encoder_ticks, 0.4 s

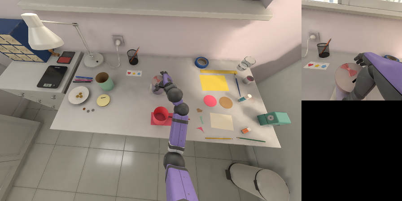R joints 34 20 95 -34 -56 58, 600 -229 103, 49 31 -81, 71 -69 17, 93, tips 16 -24 116, 21 115 112, 4 114 117, -13 114 114, -29 112 90. Torso joints 174. Base. Camera 254 -23 694, 36 -16 -92, -40 -92 0
2432,2281,3125,1663,1416,2706,93,16,-24,116,21,115,112,4,114,117,-13,114,114,-29,112,90,174,0,0,2048

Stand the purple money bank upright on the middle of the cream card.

2435,2291,3137,1640,1398,2732,93,15,-23,115,21,117,111,4,118,115,-13,118,112,-29,113,89,174,0,0,2048
